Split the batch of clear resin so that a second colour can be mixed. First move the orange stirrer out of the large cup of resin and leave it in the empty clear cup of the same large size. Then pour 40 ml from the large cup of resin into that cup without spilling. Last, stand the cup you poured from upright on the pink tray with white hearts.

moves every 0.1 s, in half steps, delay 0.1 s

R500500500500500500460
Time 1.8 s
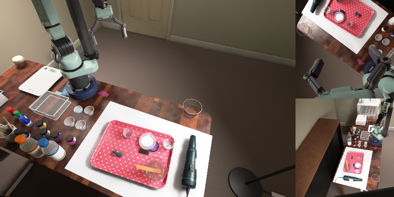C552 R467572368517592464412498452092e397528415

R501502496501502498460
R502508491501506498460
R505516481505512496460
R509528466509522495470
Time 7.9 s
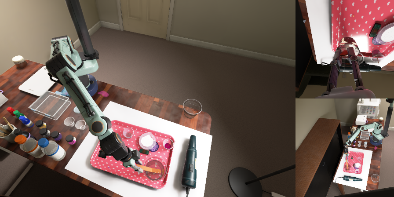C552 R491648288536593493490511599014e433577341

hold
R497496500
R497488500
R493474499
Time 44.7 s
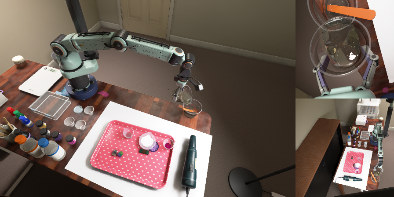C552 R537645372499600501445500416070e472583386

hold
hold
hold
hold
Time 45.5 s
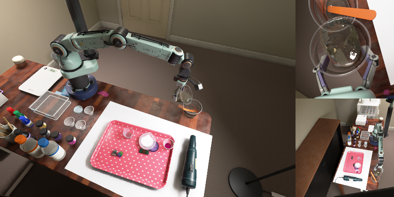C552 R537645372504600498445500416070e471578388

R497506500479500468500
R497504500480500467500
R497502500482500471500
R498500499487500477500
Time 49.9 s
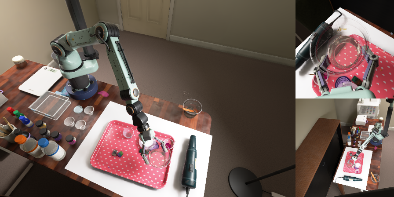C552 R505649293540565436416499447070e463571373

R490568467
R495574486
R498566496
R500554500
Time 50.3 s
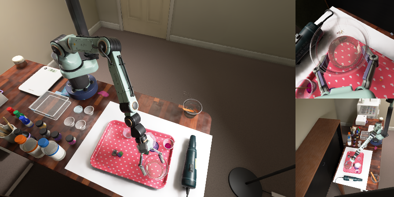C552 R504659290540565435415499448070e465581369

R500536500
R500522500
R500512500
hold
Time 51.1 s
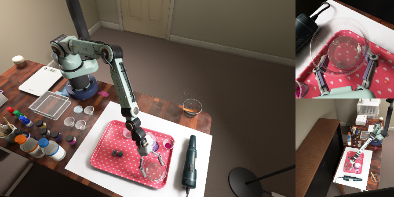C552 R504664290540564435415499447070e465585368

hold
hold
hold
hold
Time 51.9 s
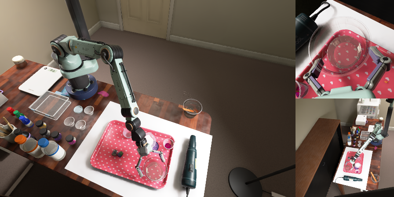C552 R504664290540564435415499447092e465585368

R488480519
R482470529
R475456542
R470446552502500501500
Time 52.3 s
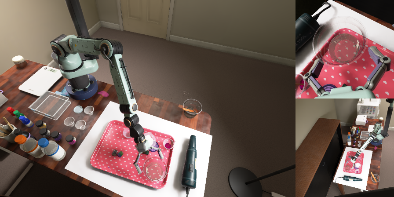C552 R502660294540564435415499447092e465579371

R467432556508500503500
R468420554514500508500
R473410545521500512500
R478410538526500515500
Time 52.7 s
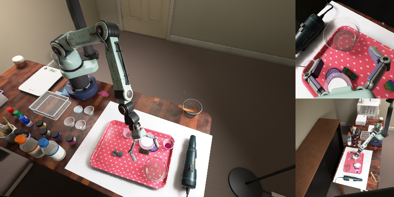C552 R497649303538569439415500447092e462564377

R484422528525500514500
R487442520520500510500
R491466511512500507500
hold
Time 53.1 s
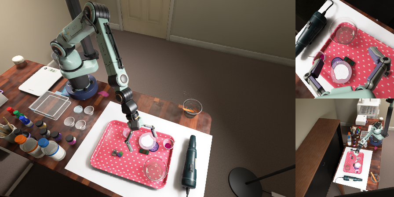C552 R494638307533578447415500447092e456555380

R499494502
hold
hold
hold
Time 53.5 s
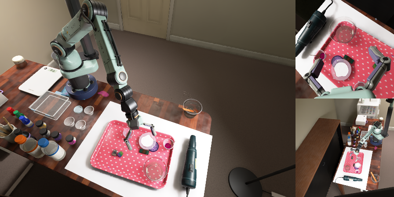C552 R494637307532579448415500448092e455554380

hold
hold
hold
hold
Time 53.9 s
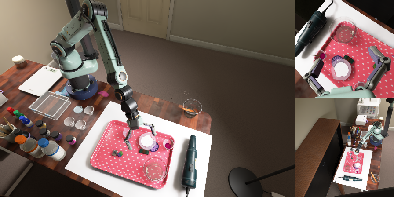C552 R494637307532579448415500448092e455554380

hold
hold
hold
hold
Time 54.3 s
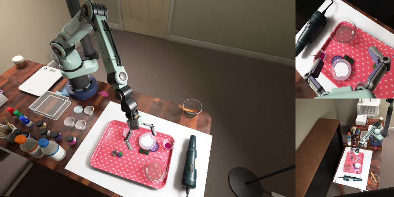C552 R494637307532579448415500448092e455554380

hold
hold
hold
hold
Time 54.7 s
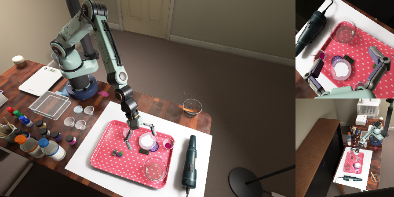C552 R494637307532579448415500448092e455554380

done
